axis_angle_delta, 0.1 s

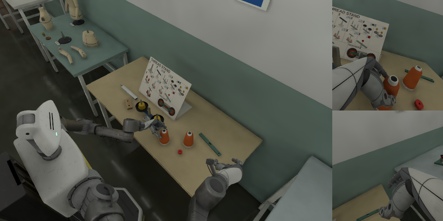R 563 -430 391, 51 57 -64, 75 -66 0, 38, tips 12 13 134, 16 88 136, 7 47 80, -11 43 71. L 599 5 90, 29 -71 -64, -93 -38 -1, 31, tips 13 -16 134, 17 -78 135, 7 -47 73, -11 -44 64. Base. Camera 116 -553 1192, 43 47 -77, 74 -68 0

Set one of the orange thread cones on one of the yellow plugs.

right position: 0.0 0.0 0.0; rotation: -0.89 -0.46 0.01 0.1; gripper: 3.8; thumb: 0.0 0.0 0.0; index: 0.0 0.0 0.0; middle: 0.0 0.0 0.0; ring: 0.0 0.0 -0.1
left position: 0.0 0.0 0.2; gripper: 1.6; thumb: 0.1 -2.2 -0.3; index: 0.1 2.1 -0.5; middle: 0.0 0.0 -0.3; ring: 0.0 -0.1 -0.3
base: 0.0 0.0 0.0
